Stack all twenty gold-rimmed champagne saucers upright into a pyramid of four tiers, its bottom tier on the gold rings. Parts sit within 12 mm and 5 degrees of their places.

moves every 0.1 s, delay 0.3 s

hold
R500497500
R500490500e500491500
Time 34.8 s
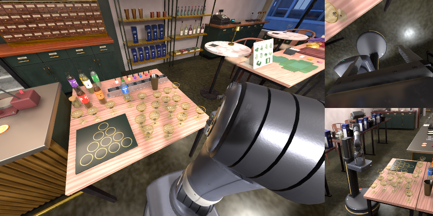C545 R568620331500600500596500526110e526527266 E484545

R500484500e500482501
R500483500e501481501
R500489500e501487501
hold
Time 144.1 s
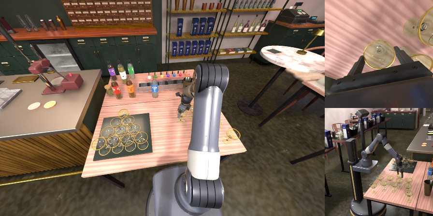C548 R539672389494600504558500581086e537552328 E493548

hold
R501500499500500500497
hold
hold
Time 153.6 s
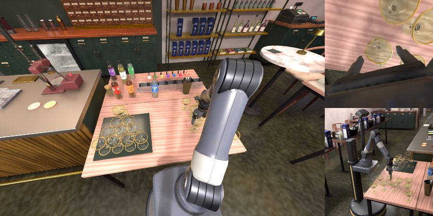C548 R565666368500600500583500556098e548543314 E493548

hold
hold
R501507498
R502514497500500500497
R501515498
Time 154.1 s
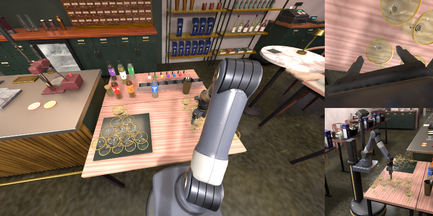C548 R564666368500600500583500556098e548543315 E493548

R500511499500500500497
R500506499
hold
hold
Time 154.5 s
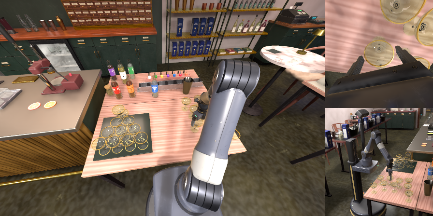C548 R565671367500600500583500556095e549545317 E493548

R500499500500500500497
hold
R500499499500500500497
hold
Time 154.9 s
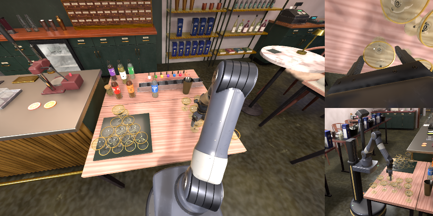C548 R565672367500600500583500556092e549546318 E493548

R500500499500500500497
hold
R500499500500500500497
R500499500
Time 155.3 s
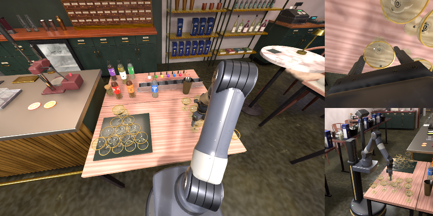C548 R565672367500600500583500556086e549546318 E493548

hold
hold
R500492499
R499483499
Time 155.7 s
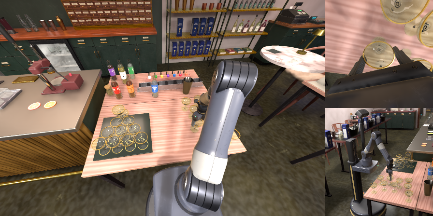C548 R565672367500600500583500556082e549546318 E493548

R495471498
R489464498
R476462497500501500500
R464465496500502500500
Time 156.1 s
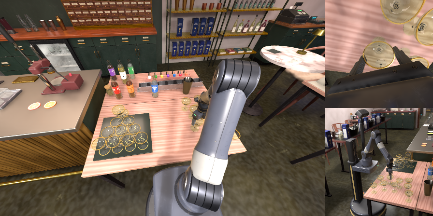C548 R564667367500600500583500556082e548544316 E493548

R455470494500502500500
R451475494500502500500
R450478494500503500500
R450478494500503501500
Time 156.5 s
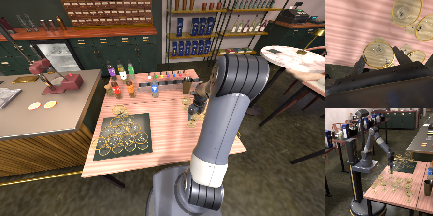C548 R552652366500600500584500555082e541537306 E493548

R450477494500502501500
R450477495500502501500
R450477495500503501500
R450477494500503500500
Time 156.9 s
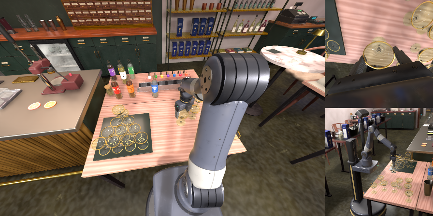C548 R530642364500600500586500551082e532532297 E493548

R450477494500503500500
R451478495500503501500
R451478495499503501500
R451478495
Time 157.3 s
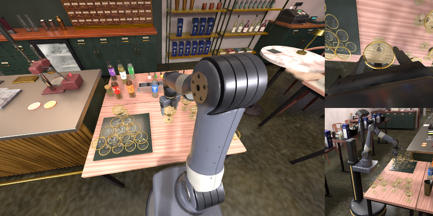C548 R508632362501600500588499548082e526530291 E493548

R451478495500502501500
R451477495500503501500
R450477494500503500500
R450478494500503500500
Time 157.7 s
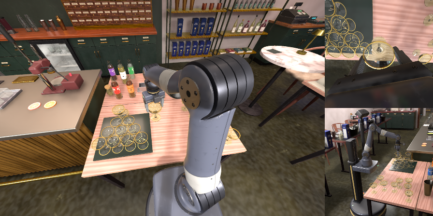C548 R486622361500600500589500545082e521531290 E493548

R450481495500503501500
R448484495500502501500
R448489494500502501500
R447493494500503501500
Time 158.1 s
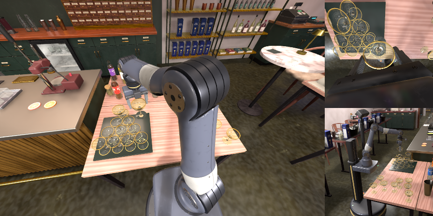C548 R464613359501600500592499540082e513532291 E493548

R447496494500503500500
R449499494500502500500
R455503495500502501500
R463507496500502501500
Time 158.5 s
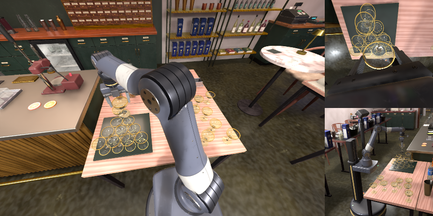C548 R440609357500600500593500536082e501538296 E493548

R475507497500502501500
R485505498
R493502498
hold
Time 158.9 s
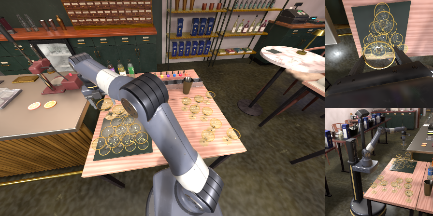C548 R422611355500600500594500533082e488547300 E493548

hold
hold
hold
hold
R502498500
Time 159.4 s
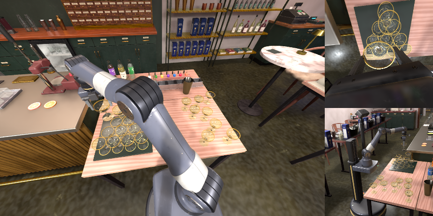C548 R418612354500600500594500533082e485549301 E493548

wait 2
R502499499
hold
R501500499
R501507499
R502516499
R503525499
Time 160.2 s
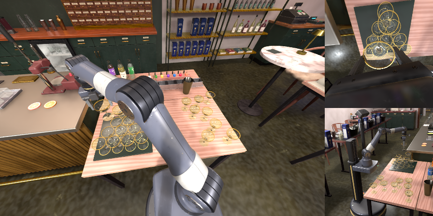C548 R419612355500600500594500533082e485549301 E493548

R502533500
R501542500
R501546499
R502540499
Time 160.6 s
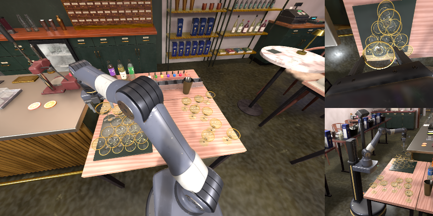C548 R419619355500600500594500533082e485549301 E493548

R502527499
R501516499
R501509499
R501505499
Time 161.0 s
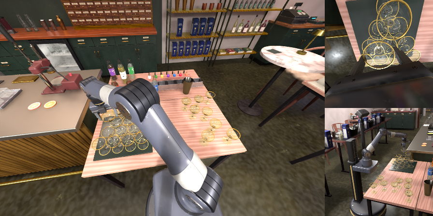C548 R419637355500600500594500533082e482553303 E493548

R501503500500500500512
hold
hold
hold
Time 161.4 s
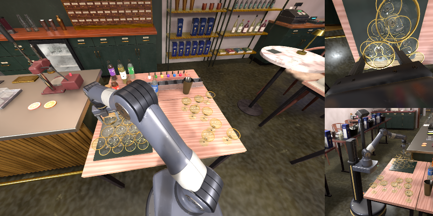C548 R419643355500600500594500533082e481554304 E493548

hold
hold
R501491499
R502482499
R507472502
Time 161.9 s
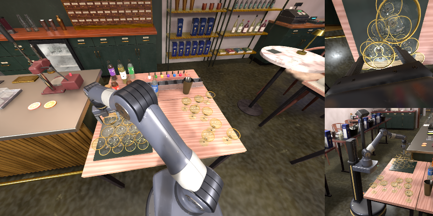C548 R419643355500600500594500533094e481554305 E493548

R515467507500500500504
R528471514500499500500
R541481520500498500500
R548491524500498500500
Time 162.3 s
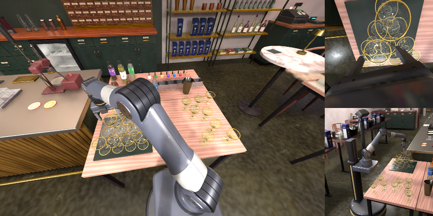C548 R421635356500600500594500533094e483552304 E493548

R550497525500497500500
R549500525500497500500
R550500526501497500500
R550501525501496499500
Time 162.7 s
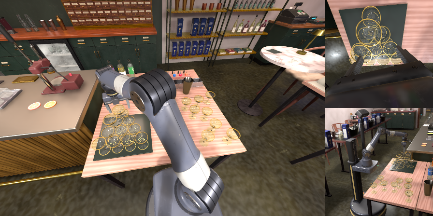C548 R438628364499600500593501535098e493546304 E493548

R550503525500496499500
R549507525500497500500
R548510524500497500500
R548512524500497500500
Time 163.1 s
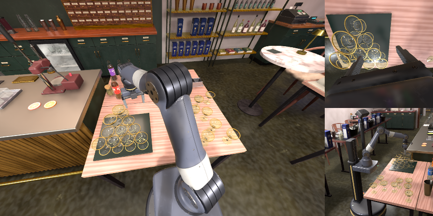C548 R460629375500600500591500541098e503543307 E493548

R548514524501497500500
R548515524501497499500
R548514524500496499500
R548514525500496500500
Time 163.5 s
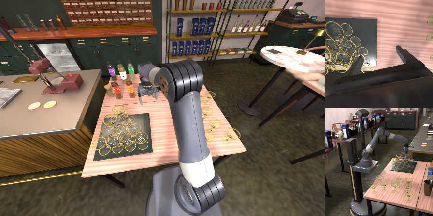C548 R481634386499600500589501545098e511543312 E493548

R547515524501497500500
R547515524501497500500
R547514524500497500500
R547514524500497500500
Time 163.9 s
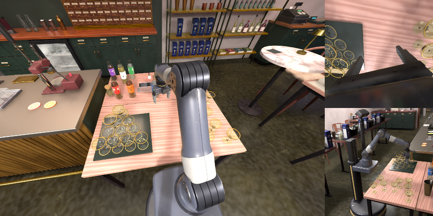C548 R502640397500600500587501550098e518547320 E493548

R548515524501497499500
R548515524501497499500
R547515524500497500500
R547516524500496500500
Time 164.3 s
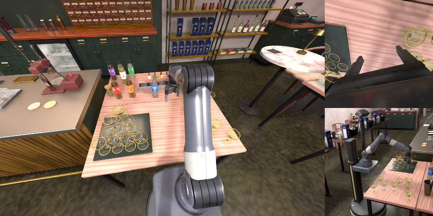C548 R522647407499600500584501554098e526553328 E493548

R545518523501496500500
R535522517501497500500
R524525512501498499500
R514522507501498499500
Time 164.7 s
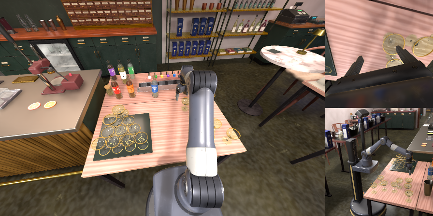C548 R543654417500600499581501558098e536564337 E493548

R507515503
R503508501500499500500
hold
R500500499
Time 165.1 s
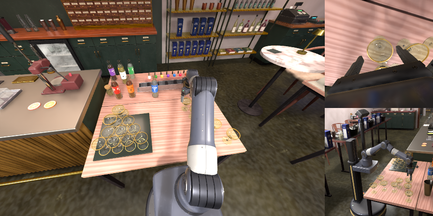C548 R553664422500600500579500561098e542574343 E493548

hold
hold
hold
hold
hold
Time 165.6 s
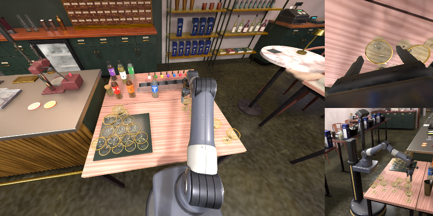C548 R553666422500600500579500562098e542576344 E493548

R499499499
hold
R499499499
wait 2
R501507498
R502514497500500500497
R502515497
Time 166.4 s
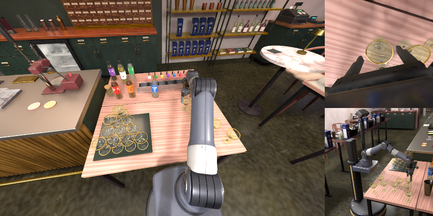C548 R553666422500600500579500562098e542576344 E493548

R501510498
R501506499500500500497
hold
hold
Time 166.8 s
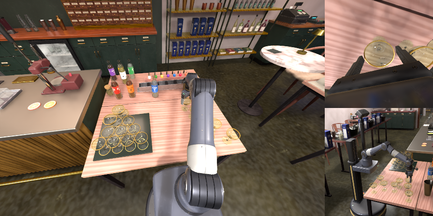C548 R553671422500600500579500562095e542577345 E493548

R500499499500500500497
hold
R500499499501500500497
hold
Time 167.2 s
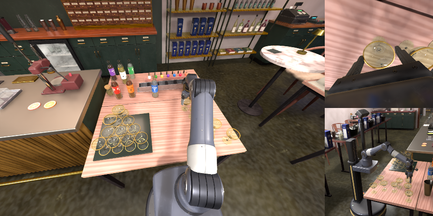C548 R553672422500600500579500562089e542578345 E493548

R500499499500500500497
hold
R500499499500500500497
R500499499
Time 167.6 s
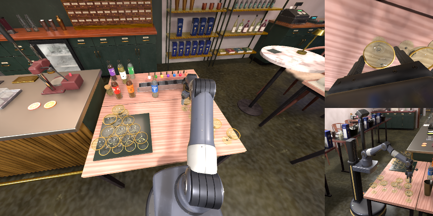C548 R553672422500600500579500562083e542578345 E493548

hold
hold
R500491499
R499482499
R495471497
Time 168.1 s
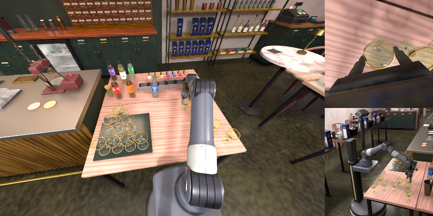C548 R553672422500600500579500562082e542578345 E493548

R489464492
R477465485500499500500
R465471478500497500500
R458479474500496500500
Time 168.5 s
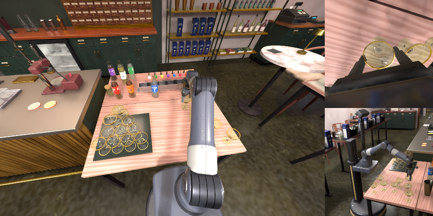C548 R552664421500600500579500562082e542574343 E493548

R455484472500496500500
R454486471499496500500
R454486471499496500500
R454486472500496501500
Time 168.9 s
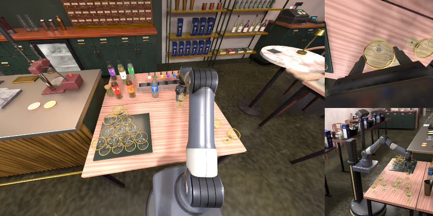C548 R536652412500600500576500565082e535561335 E493548

R455486472500496501500
R456486472500497500500
R455486472500497500500
R454486471500496500500
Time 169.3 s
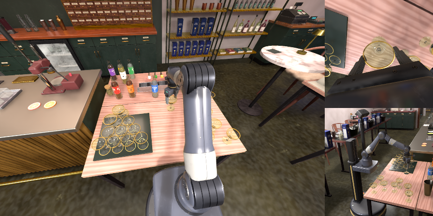C548 R515647400500600500572500570082e525551326 E493548

R455486471499496501500
R455486472499496501500
R456487473500496500500
R455487472500496500500
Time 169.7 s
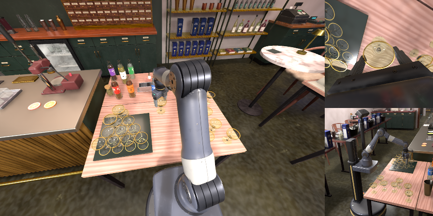C548 R495641389501600501568499573082e517545317 E493548

R454487472500496501500
R455489472500496501500
R455489472500496500500
R455489472500496500500
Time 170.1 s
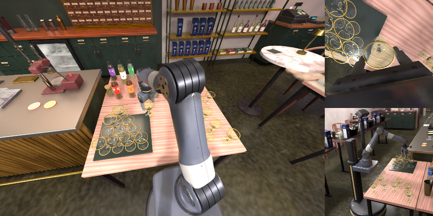C548 R475636377500600500563500577082e510541309 E493548

R455491472499496501500
R460496475499496501500
R468501480500496500500
R479503486500497500500
